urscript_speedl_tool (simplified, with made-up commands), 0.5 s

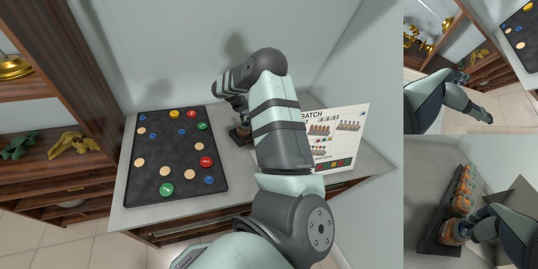R 215 527 539, 0 100 -1, 100 0 7, 5, tips 13 28 104, 20 45 106, 5 46 105, -9 35 50. L -382 319 33, 0 100 0, 62 0 -78, 81, tips 13 10 103, 18 -89 104, 3 -89 105, -11 -90 102. Base. Head -39 49. Camera 640, 0 75 66, 100 0 0

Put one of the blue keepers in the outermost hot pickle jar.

right: speedl(in_tool([0.000, -0.001, -0.002, 0.00, 0.00, 0.00]), a=5)
right: rq_move(236)
right: set_thumb([-0.001, -0.014, 0.003])
right: set_index([0.002, 0.009, 0.002])
right: set_middle([0.000, 0.007, 0.002])
right: set_ring([0.000, 0.000, 0.000])
left: speedl(in_tool([0.000, 0.000, 0.000, 0.00, 0.00, 0.00]), a=5)
left: rq_move(0)
left: set_thumb([0.000, 0.000, 0.000])
left: set_index([0.000, 0.000, 0.000])
left: set_middle([0.000, 0.000, 0.000])
left: set_ring([0.000, 0.000, 0.000])
set_base([0.000, 0.000, 0.000])
set_head([0.00, 0.00])
